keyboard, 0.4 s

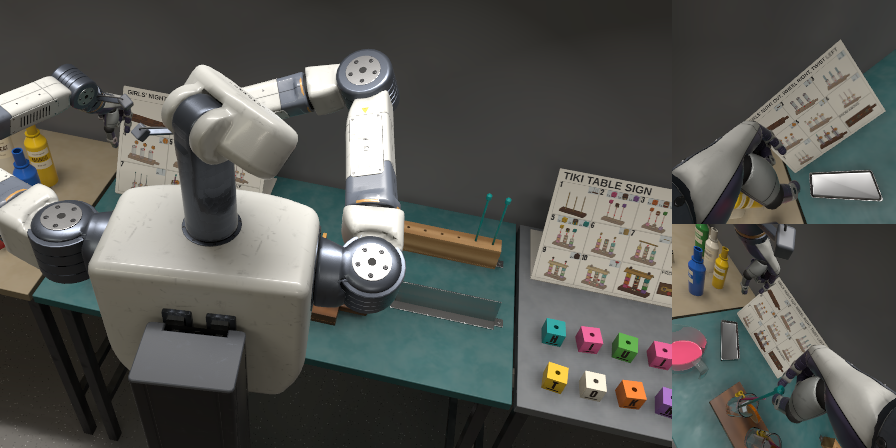R -230 915 1046, 5 100 -5, -21 6 98, 3, tips 15 33 124, 16 58 125, 7 45 64, -10 42 58, -21 41 52. L -438 967 1222, 0 100 0, -24 0 -97, 27, tips 15 -18 124, 15 -76 126, 7 -44 74, -10 -40 66, -21 -39 59. Base. Camera 1281, 5 71 70, 100 -7 0

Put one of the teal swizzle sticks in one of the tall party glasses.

R> a1 f61 s1 x3 L> x1
